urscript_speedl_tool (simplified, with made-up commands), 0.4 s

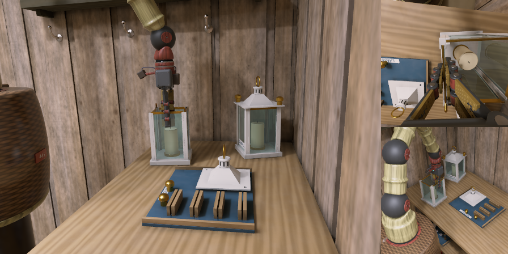R -86 208 1005, 0 100 0, 7 0 100, 2. Base. Camera 365, -1 22 97, 100 4 0

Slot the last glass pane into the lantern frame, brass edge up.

speedl(in_tool([0.000, -0.001, 0.010, 0.00, 0.00, 0.00]), a=5)
rq_move(212)
set_base([0.000, 0.000, 0.000])
